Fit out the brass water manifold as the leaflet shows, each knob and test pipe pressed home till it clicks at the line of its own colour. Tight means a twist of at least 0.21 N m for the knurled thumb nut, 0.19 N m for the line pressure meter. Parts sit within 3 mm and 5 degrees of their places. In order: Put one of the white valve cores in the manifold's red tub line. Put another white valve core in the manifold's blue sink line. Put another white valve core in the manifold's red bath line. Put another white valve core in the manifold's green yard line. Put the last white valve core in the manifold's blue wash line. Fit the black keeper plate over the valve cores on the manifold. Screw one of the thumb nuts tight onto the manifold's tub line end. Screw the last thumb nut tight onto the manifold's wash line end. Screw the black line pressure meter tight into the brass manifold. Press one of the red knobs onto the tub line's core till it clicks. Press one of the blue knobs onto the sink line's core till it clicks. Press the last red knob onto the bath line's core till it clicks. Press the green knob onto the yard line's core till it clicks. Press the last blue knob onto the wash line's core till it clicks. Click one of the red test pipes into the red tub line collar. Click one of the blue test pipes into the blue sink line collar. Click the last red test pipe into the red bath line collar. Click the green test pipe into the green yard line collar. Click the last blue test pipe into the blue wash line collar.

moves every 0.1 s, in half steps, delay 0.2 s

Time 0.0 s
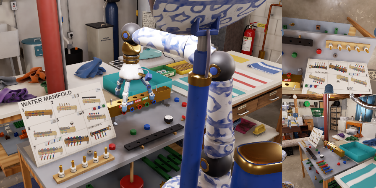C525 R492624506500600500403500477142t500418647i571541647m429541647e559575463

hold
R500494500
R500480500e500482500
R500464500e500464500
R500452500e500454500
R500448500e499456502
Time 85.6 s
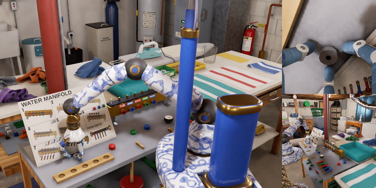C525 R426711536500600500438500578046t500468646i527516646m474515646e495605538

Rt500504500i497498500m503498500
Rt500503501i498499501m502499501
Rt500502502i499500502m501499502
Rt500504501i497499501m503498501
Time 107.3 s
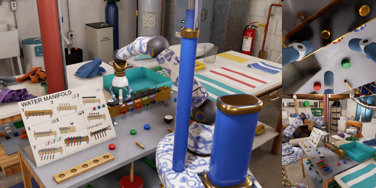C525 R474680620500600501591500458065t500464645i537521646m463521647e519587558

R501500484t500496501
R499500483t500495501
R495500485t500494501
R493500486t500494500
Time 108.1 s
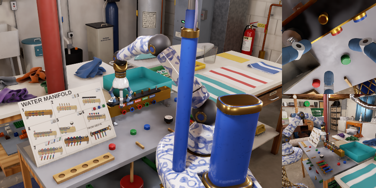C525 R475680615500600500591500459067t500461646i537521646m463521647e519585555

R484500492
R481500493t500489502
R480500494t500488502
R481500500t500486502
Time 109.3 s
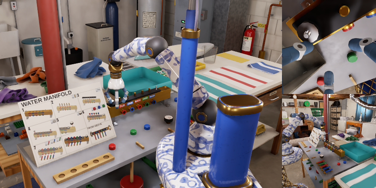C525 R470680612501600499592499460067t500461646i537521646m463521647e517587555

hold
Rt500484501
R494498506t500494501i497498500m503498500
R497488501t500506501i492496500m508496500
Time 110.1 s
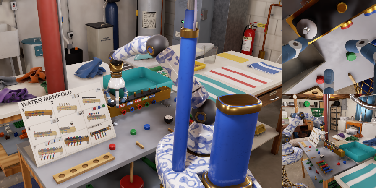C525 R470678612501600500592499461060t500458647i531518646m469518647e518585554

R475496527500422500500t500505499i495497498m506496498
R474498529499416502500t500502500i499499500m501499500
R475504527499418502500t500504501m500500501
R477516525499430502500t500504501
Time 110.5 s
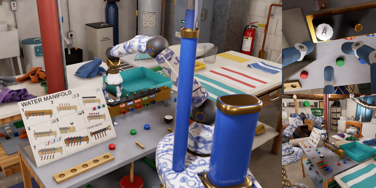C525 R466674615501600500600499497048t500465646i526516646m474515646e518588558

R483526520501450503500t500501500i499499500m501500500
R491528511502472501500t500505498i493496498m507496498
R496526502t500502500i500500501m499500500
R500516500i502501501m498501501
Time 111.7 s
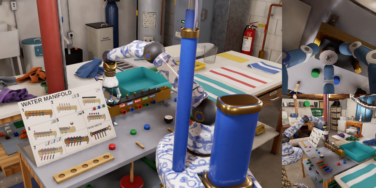C525 R461681622500600501584499554035t500474647i523513647m478512647e515596565

R500500500500510500500t500505500i495497500m505497500
R500500500500518500500t500500499i497499500m501500500
R500500500500526500500t500507497i491495496m510494495
R500500500500536500500t500514493i482491490m518489489
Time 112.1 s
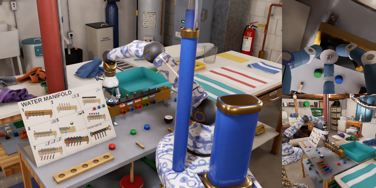C525 R461681622500600501587499549026t500479647i518510647m482510648e515596565

R500500500500542500500m518488489
R500500500500546500500m516488490
R500498500500548500500i481495491m516486490
R500498500500548500500t500514494i477495489m517483488
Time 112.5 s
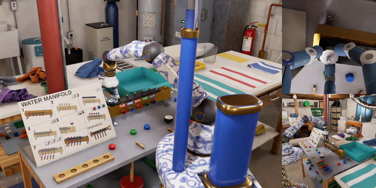C525 R461681622500600500597499526022t500481646i518507646m484512647e514596564

R500498500500548500500t500515493i475496487m518480486
R501498498500548500500t500516492i473497486m518478485
R501498498500546500500i473498486m518477485
R501498498500534500500i472500486m517476485
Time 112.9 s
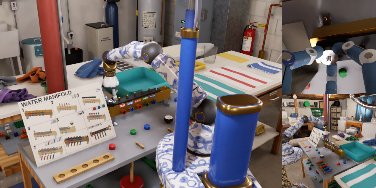C525 R461681622500600500600500492022t500482646i519504646m486514646e513596563

R500498500500524500500i471501486m516475485
R500498500500498500500i471502486m515474485
hold
Ri471503486m515473485
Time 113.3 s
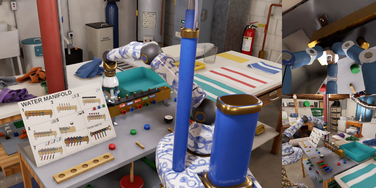C525 R461681622500600500594500467022t500482646i519503646m487515646e512597562

Rt501516492i471504486m515472485
hold
Rt501514494i475499488m517478486
Rt500506498i491499497m506489496
Rt500499500i501500500m499500500
Ri501501500m499500500
R501500498t500498500i500502500m498500500
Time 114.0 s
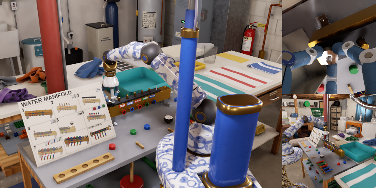C525 R461681622500600500596500472023t500481646i519503646m486515647e512597562

Rt500498500i500502500m498500500
Rt500496500i503504500m495501500
Rt500493500i506508500m492501500
Ri505510500m493500500
Ri502506500m495499500
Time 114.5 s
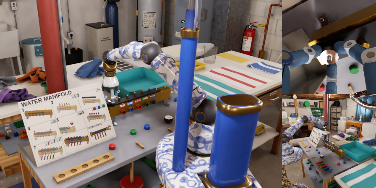C525 R461681622500600500596500471028t500478646i522505646m484515647e512596562

R500498500
R500486500
R502472501t500499500
R507460512
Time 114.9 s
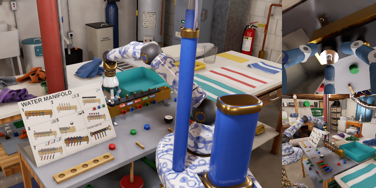C525 R461681621500600500596500471041t500472646i526514646m476515647e512596562

R516454522500498500500i499501500
R528460537500494500500
R538468548500492500500
R540482549500492500500
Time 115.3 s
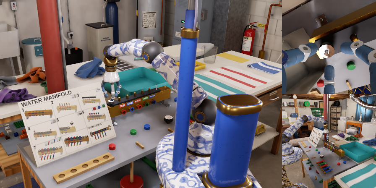C525 R462674624500600500596500472042t500471646i526514646m475515647e514595562

R537494543500492500500
R523500527
R510500511
hold
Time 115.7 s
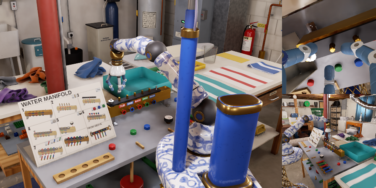C525 R469669632500600500597500477042t500471646i525515646m475515647e518595568

hold
B501498500
B504492500
B508481500
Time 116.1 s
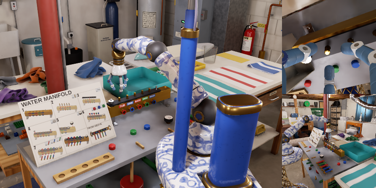C525 R471669635500600500598500478042t500471646i525515646m475515647e518596568

B513470500
B518460500
B522452500
B525446500
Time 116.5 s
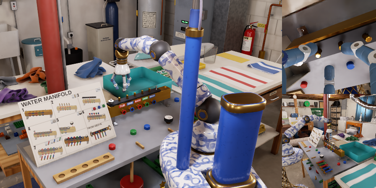C525 R478669639500600500598500478042t500471646i525515646m475515647e524596573

B527441501
B528439501
B527439500
B526443500
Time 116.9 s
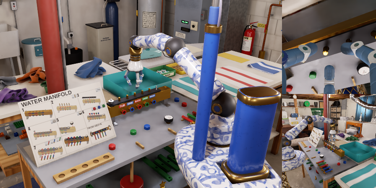C525 R494669652500600500598500478042t500471646i525515646m475515647e543596588

B524448500
R500500500 B520455500
B516464500
B512474500
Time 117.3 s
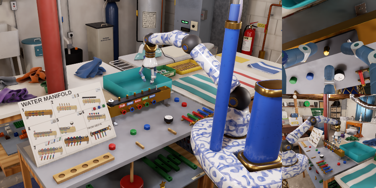C525 R517669671500600500598500478042t500471646i525515646m475515647e564596605

B507486500
hold
hold
hold
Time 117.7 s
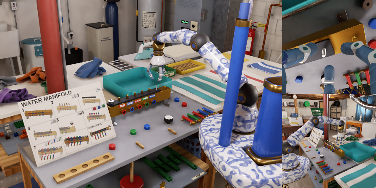C525 R527669679500600500598500478042t500471646i525515646m475515647e574596612

hold
hold
hold
R519506519500496500500
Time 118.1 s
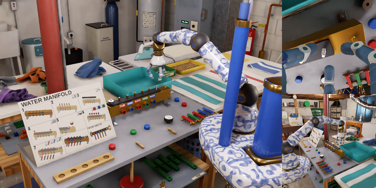C525 R527669679500600500598500478042t500471646i525515646m475515647e574596612

R538512541500492500500
R555524559500488500500
R562534566500484500500
R569548573500482500500
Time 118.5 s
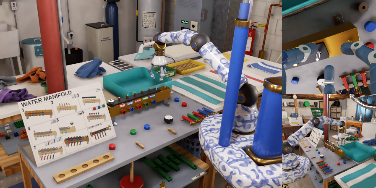C525 R531671683500600500598500481042t500471646i525515646m475515647e575597615

R568558575500482500500
R552570560500486500500
R536578540502490501500
R521576523
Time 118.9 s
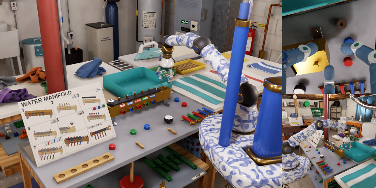C525 R545680697500600500600500493042t500471646i525515646m475515647e580605625

R510568511
R502554504
R502540501
R503522499
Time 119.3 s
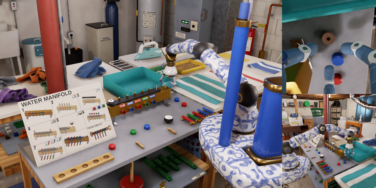C525 R550696703500600500600500498042t500471646i525515646m475515647e581613631

hold
hold
hold
hold
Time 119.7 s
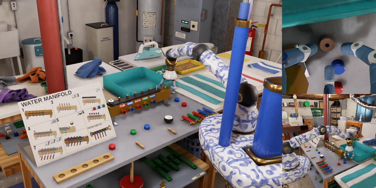C525 R550701703500600500600500498042t500471646i525515646m475515647e581615632

hold
R497512501
R494526501
R494536501
R496536500
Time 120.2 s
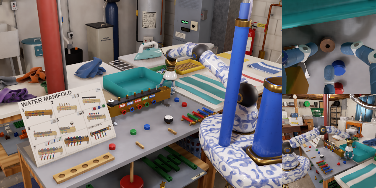C525 R550703703500600500600500498042t500471646i525515646m475515647e581615632

R497530501500500500500
R500522500
R500512500
hold
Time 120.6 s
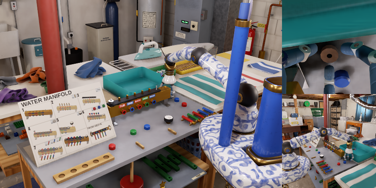C525 R549710704500600500600500498042t500471646i525515646m475515647e580620633

R500500500
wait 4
R503498499
hold
hold
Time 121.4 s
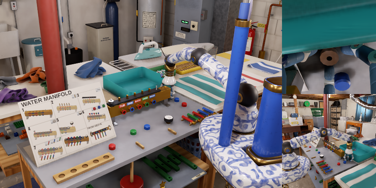C525 R549711704500600500600500498042t500471646i525515646m475515647e580621633

hold
Rt500504500i496497500m504497500
hold
Rt500504500m504497500
Rt500504500i496498500m505497499
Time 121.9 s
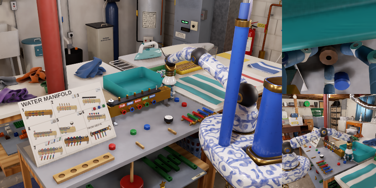C525 R549711704500600500600500498040t500472646i524514646m476514647e580620633

Rt500504501i496498501m505497500
Rt500504500i496498500
Rt500504500i496497500m504498500
Rt500501499i498499499m502499499
